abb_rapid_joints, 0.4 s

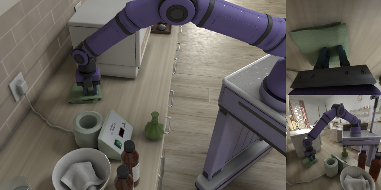R joints 35 64 -16 69 19 49 64, 791 -601 26, 0 0 -100, -87 49 0, 28. Camera 1108 229 772, -43 -61 -67, -81 58 0
MoveAbsJ [34.8,64.3,-16.2,69.0,19.4,49.1,64.5], vmax, fine, tool0;
g_MoveTo 28.1;

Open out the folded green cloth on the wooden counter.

MoveAbsJ [32.3,59.5,-16.5,80.8,20.8,43.0,66.2], vmax, fine, tool0;
g_MoveTo 28.2;
